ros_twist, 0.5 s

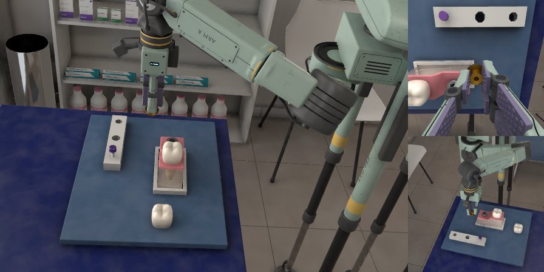R 647 179 153, 1 0 -100, 12 -99 0, 15. Camera 524 1002 725, 0 -79 -62, -99 -9 11

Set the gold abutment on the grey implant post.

twist: {linear: {x: -0.093, y: 0.065, z: -0.015}, angular: {x: 0.00, y: 0.00, z: 0.00}}
gripper: {position: 0.000}
